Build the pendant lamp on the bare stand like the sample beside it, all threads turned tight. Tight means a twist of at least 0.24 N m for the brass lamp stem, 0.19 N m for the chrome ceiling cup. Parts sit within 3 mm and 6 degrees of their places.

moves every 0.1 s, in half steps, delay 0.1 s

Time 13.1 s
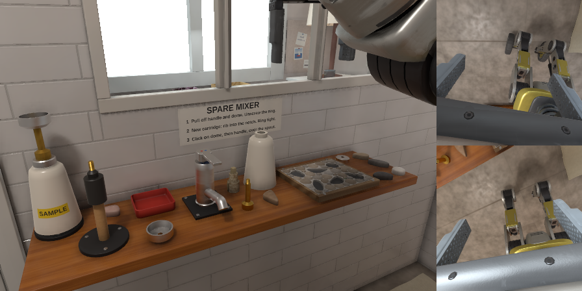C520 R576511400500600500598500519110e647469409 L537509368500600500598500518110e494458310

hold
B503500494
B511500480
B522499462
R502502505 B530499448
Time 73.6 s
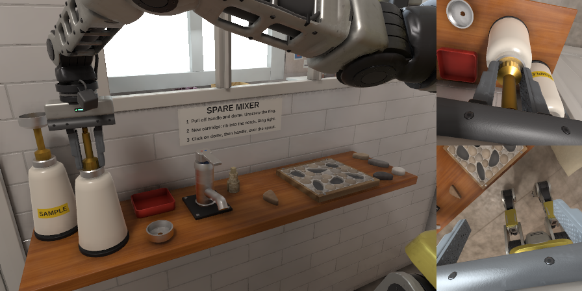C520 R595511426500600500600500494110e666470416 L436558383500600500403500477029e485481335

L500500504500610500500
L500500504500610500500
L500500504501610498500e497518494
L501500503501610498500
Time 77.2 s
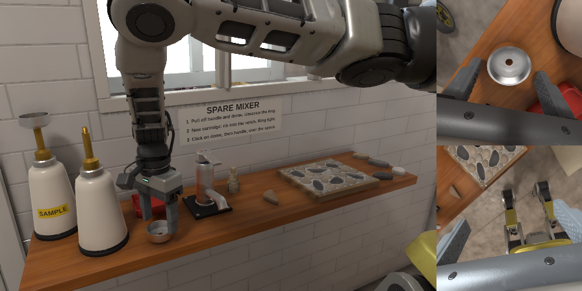C520 R595511426500600500600500494110e666470416 L466595386500600500423500563072e482489338

L500500500
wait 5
L498500499
hold
hold
hold
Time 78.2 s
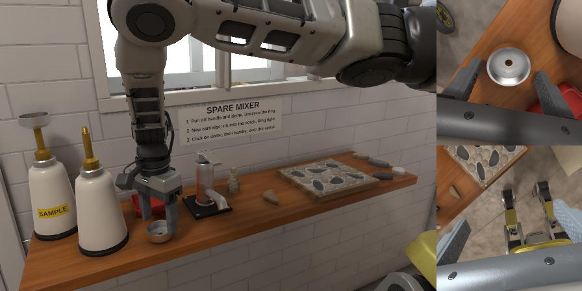C520 R595511426500600500600500494110e666470416 L466595386500600500423500563072e482489338

L500502500
L501506498
L501510498
L500510500
L500510500
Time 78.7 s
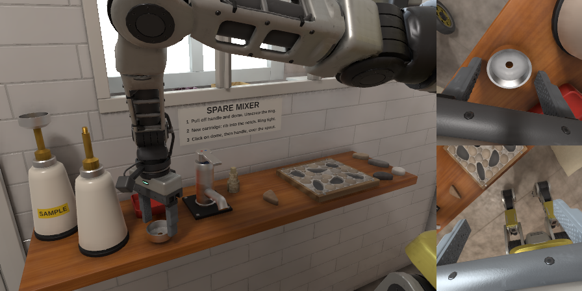C520 R595511426500600500600500494110e666470416 L466597386500600500423500563072e481489339

L500510500
L500510500
L500510500
L500510500
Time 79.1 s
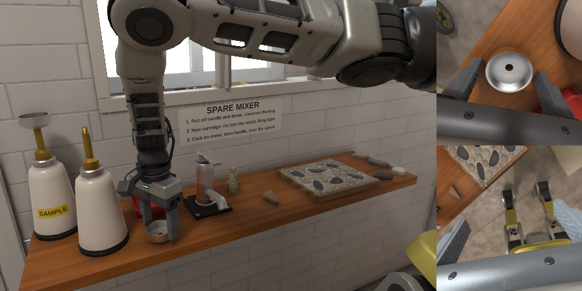C520 R595511426500600500600500494110e666470416 L466599386500600500423500563072e481490340

L500508500e499508497
hold
hold
hold
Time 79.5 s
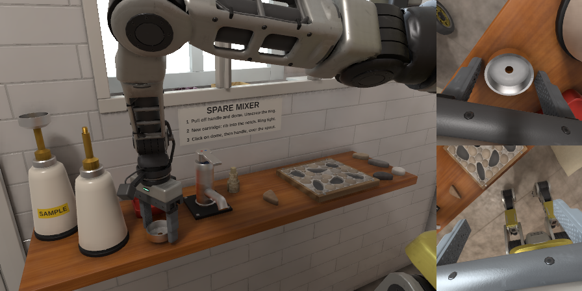C520 R595511426500600500600500494110e666470416 L466600386500600500423500563072e481491340

L500500500500500500460
L500500500500500500460
L500500500500500500460
L500500500500500500490
L500500500500500500490
L500500500500500500490
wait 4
L500480500
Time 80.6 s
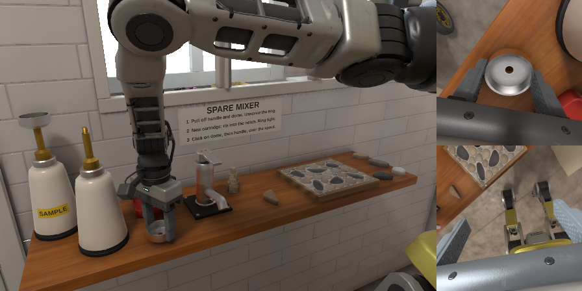C520 R595511426500600500600500494110e666470416 L466600386500600500423500563057e481491340

L500454500500496500500
L498422499500472500500
L496398500500442500500
L492384498500416500500e528462452
